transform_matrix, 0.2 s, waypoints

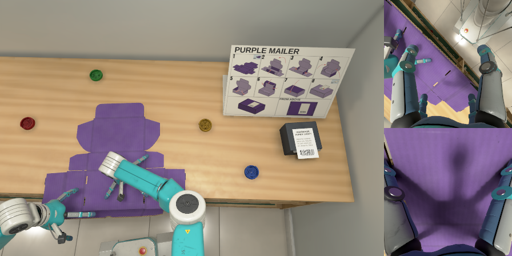R 478 -115 807, 0 0 -100, 77 64 0, 126, tips 0 -105 99, 105 0 99, 0 105 98, -105 0 98. L 361 46 931, 2 -28 -96, -99 16 -7, 126, tips 0 74 123, 74 0 122, 0 -75 122, -74 0 123. Base. Camera 275 -328 1845, 33 -5 -94, -14 -99 1
right matrix: -0.638 0.770 -0.003 0.478 0.770 0.638 0.002 -0.115 0.004 -0.001 -1.000 0.807; gripper: 0.126; thumb: 0.000 -0.105 0.099; index: 0.105 0.000 0.099; middle: 0.000 0.105 0.098; ring: -0.105 0.000 0.098
left matrix: -0.168 -0.986 0.022 0.361 -0.947 0.155 -0.281 0.046 0.273 -0.068 -0.960 0.931; gripper: 0.126; thumb: 0.000 0.074 0.123; index: 0.074 0.000 0.122; middle: 0.000 -0.075 0.122; ring: -0.074 0.000 0.123
base: 0.000 0.000 0.000

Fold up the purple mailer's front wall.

right matrix: -0.638 0.770 -0.011 0.469 0.770 0.638 0.000 -0.118 0.007 -0.009 -1.000 0.791; thumb: 0.000 -0.103 0.102; index: 0.106 0.000 0.097; middle: 0.000 0.108 0.095; ring: -0.105 0.000 0.097
left matrix: -0.168 -0.986 0.021 0.361 -0.947 0.156 -0.280 0.045 0.273 -0.067 -0.960 0.931; thumb: 0.000 0.074 0.122
